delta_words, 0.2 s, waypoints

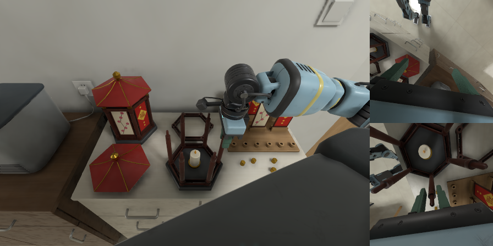R 128 412 325, 0 100 0, 0 0 100, 26. L -299 207 49, 0 100 0, -92 0 -39, 110. Base. Head -23 46. Camera 578, 0 72 70, 100 0 0

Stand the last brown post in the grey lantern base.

R right 0 tipaway 0 open 12 L right 0 B500500500 E501500
